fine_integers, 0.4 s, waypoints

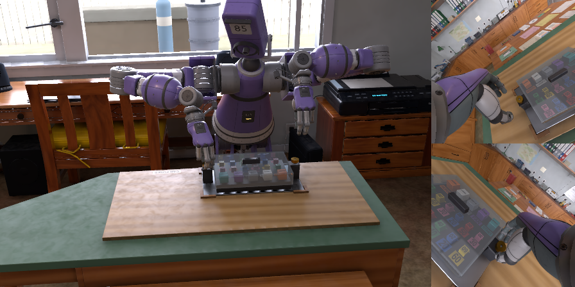R 456 -197 941, 0 0 -100, 97 23 0, 30, tips 14 24 124, 24 69 126, 6 69 125, -10 40 66. L 421 123 1035, 0 0 -100, -100 0 0, 45, tips 15 -17 124, 24 -76 125, 6 -77 125, -10 -40 66. Base. Camera 1840 -243 1633, -91 5 -41, 7 100 -2
45638,-19664,94113,-19415,-24661,5,2959,1432,2440,12407,2423,6910,12578,602,6889,12535,-973,3993,6583,42091,12318,103473,22192,-22211,13,4513,1541,-1651,12426,2408,-7640,12506,572,-7687,12520,-983,-4034,6572,0,0,0

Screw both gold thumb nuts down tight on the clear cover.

45644,-19669,93835,-19422,-24657,4,1991,1487,2831,12412,2323,6210,12578,602,6389,12535,-976,4001,6540,42128,12287,103446,22201,-22197,-19,4467,1523,-1665,12427,2400,-7682,12531,567,-7698,12512,-983,-4021,6536,0,1,0
